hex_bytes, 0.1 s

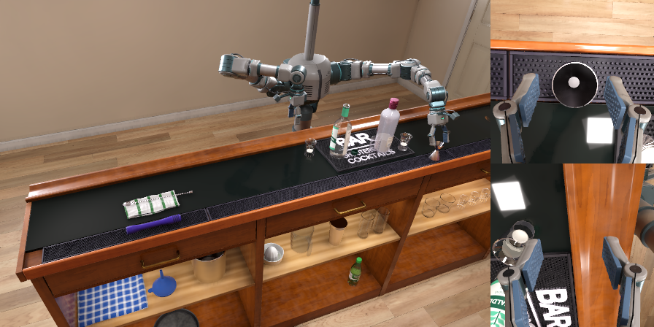R 229 890 1506, 0 100 0, -30 0 95, 60. L 895 960 1415, 16 88 -45, -94 0 -34, 65. Base. Camera 1045, 0 61 79, 100 0 0

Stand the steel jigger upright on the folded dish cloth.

8008008008008008005F17FA80A852800800800597800800800
